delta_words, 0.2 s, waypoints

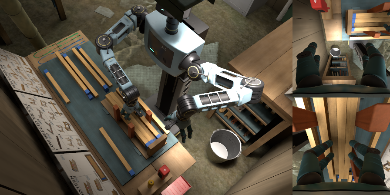R -23 1244 602, 0 100 0, -77 0 -63, 38, tips 19 -27 131, 19 27 131, -19 27 131, -19 -27 131. L 199 1042 437, 0 100 0, -60 0 80, 112, tips 19 66 131, 19 -66 131, -19 -66 131, -19 66 131. Base. Camera 1414, 4 87 50, 100 -5 0

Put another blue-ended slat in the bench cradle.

R left 9 up 50 away 11 tipaway 0 open 1i500500500r500499500 L right 0i500500500m500500500r500500500 B500500500
